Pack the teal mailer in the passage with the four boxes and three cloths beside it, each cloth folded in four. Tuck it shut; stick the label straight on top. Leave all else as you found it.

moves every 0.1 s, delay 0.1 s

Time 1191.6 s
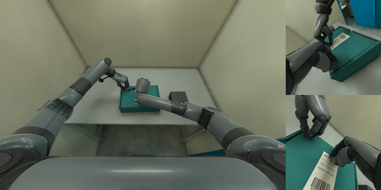C555 R495643364500600507494493600000t516541622i524552625m506549624r486543558e575600290 L465644369509599493401509504000t517459622i524447625m506451623r487459561e413589292 E500554

R501502480t502517494i499491496m500493496r500499500 Lt503476490i499513494m500510495r500500499
R501502480i499491496r500500499 Lt504472486i499516492m500512493r500499498
R501502481r500501498 Lr500500497
R500502480 Lt504475487i499517492r500499497
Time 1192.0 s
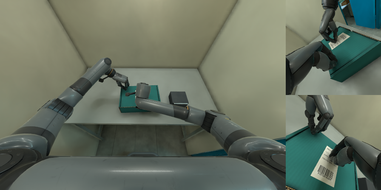C555 R495643355499600507495493600000t516543622i524551624m506548623r487542558e578601287 L465644369509599493401509504000t517454621i524447625m506452623r487458560e413589292 E500554

R500502480
R501502480 Lt504475488r500499498
R501502481
R501502481e506502493 Lt504478489i499515493m500509495r500499498
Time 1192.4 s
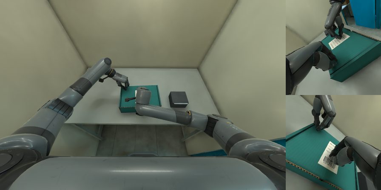C555 R496643347499600507495493600000t516543622i524551624m506548623r486543557e581604283 L465644369509599493401509504000t517454621i524447625m506452623r486457557e413589292 E500554

R500502481e506502494 Lt502486493i499511495m500506497r500499498
R500502485 Lt501494497i499507498m500502500r500499498
R501502493 Lt500502499i500503499m500498501r500499498
Lt499502500i500502500r500500501
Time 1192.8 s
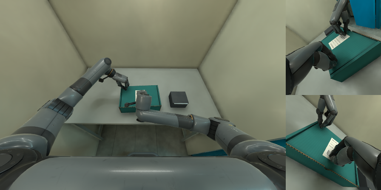C555 R496644340499600507495493600000t516543622i524552624m506548623r486543557e583605281 L465644369509599493401509504000t517455622i524446625m506452623r486457555e413589293 E500554

R500501501 Lt499501499m500498501r500501503
Lr500502505
R497501500
R492501500 Li500502499m500498502r500501503
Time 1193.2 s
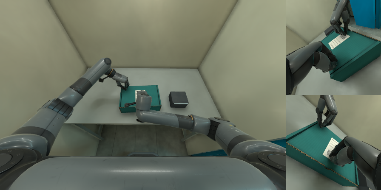C555 R496644340499600507495493600000t516543622i524551624m506548623r486543557e583605280 L465644369509599493400509504000t517458621i524446626m506451623r487458558e413589292 E500554

R487502500
R485502500t502512495i499492497m500496497r500500498 Lt500499500m500497502
R489502506t501503499i500497499m500499500r500501498 Lt500499500r500500501
R494501515t500499500i500499500m500501501r500500499 Lt500500499
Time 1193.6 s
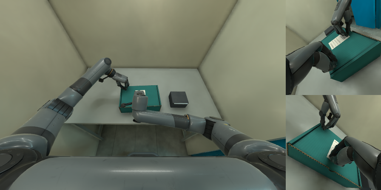C555 R491644340500600507495493600000t516543622i524551624m506549623r486543556e579606282 L464644369509599493400509504000t517458621i524447625m506451623r487459560e413589293 E500554

R498501523m500501501r500499503 Lt500500499
R499501526t501505498i500497499m500499499r500498504e494493511
R499501527r500498505e495492511
R499501527e494493510 Lt500499500
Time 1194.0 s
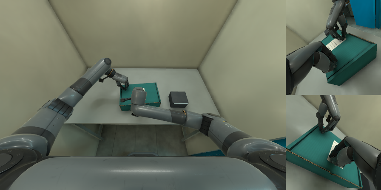C555 R490644348500600507494493600000t515539623i524550624m506549624r487542558e576604285 L464645369509599493400509504000t517459621i524447625m506451623r487459561e413589293 E500554

R499500525r500499502e493494509 Li500502499
R499500525t502507498i500497499m500498499r500500501e493494509
R498500526r500500501e492494509
R498500525e492494509 Li500502500m500498501
